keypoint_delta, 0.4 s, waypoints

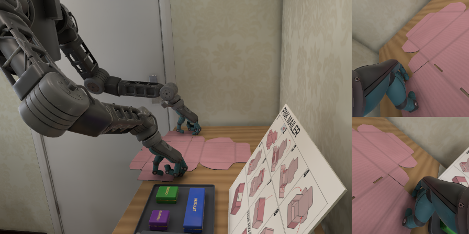R -58 464 857, -14 99 2, 99 14 -9, 22, tips 17 21 106, 17 73 108, 6 43 74, -10 40 66. L 23 463 1253, -12 99 10, -96 -14 25, 22, tips 16 -21 106, 17 -73 108, 6 -43 75, -10 -40 66. Base. Camera 1283, -2 28 96, 100 7 0

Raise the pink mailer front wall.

R484501504493498499502500499t500500500i500500501m500500500r500500500 L492502502494499501503501499t501500501i500500500m500500500r500500500 B500500500
